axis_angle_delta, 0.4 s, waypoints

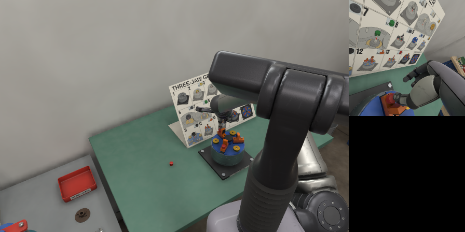R 604 -194 992, 0 1 -100, 71 -70 0, 16, tips 12 19 104, 12 61 106, 6 36 62, -8 34 55. Base. Camera -132 173 1721, 75 -16 -64, -25 -97 -5

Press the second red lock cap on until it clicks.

position: 0.1 -0.1 2.1; rotation: -0.86 0.50 -0.02 0.7; gripper: 1.8; thumb: 0.0 -0.2 0.1; index: 0.0 0.0 0.0; middle: 0.0 0.0 0.0; ring: 0.0 0.0 0.0
base: 0.0 0.0 0.0
